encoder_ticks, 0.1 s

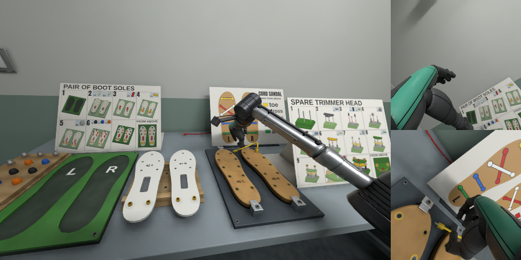R joints 97 40 -60 82 43 -90 26, 699 -274 56, -2 -32 -95, 100 -3 -1, 15, tips 17 26 107, 17 68 108, 7 44 74, -10 40 66, -21 40 59. L joints 149 65 -64 117 67 -85 49, 474 236 454, 76 1 -66, -66 0 -76, 96, tips 15 12 123, 21 -106 124, 4 -106 125, -13 -107 122, -28 -104 102. Torso joints 115. Base. Head -8 6. Camera 236 -13 327, 91 -14 -40, -13 -99 4
3154,2501,1365,2984,2532,1023,2346,15,17,26,107,17,68,108,7,44,74,-10,40,66,-21,40,59,3745,2788,1324,3376,2812,1083,2600,96,15,12,123,21,-106,124,4,-106,125,-13,-107,122,-28,-104,102,115,0,0,2048,1956,2112

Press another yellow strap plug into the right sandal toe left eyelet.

3150,2502,1366,2986,2531,1024,2351,15,17,27,107,17,68,108,6,44,74,-10,40,65,-21,40,58,3745,2788,1325,3376,2812,1083,2600,96,15,12,123,21,-106,124,4,-106,125,-13,-107,122,-28,-104,102,114,0,0,2048,1957,2112
